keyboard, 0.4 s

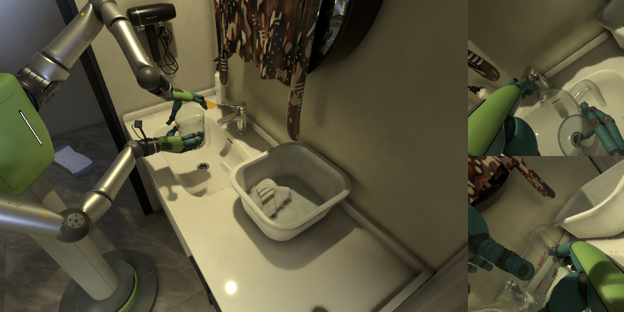R -193 642 860, 48 11 87, 88 -2 -48, 96, tips 15 -13 123, 21 110 123, 4 106 125, -13 104 122, -28 99 105. L -191 586 870, 2 100 3, -80 3 -60, 96, tips 15 34 108, 21 -127 109, 4 -128 110, -13 -128 107, -30 -123 86. Camera 1653, -1 67 74, 100 2 0

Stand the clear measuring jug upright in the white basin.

R> x5 L> f3
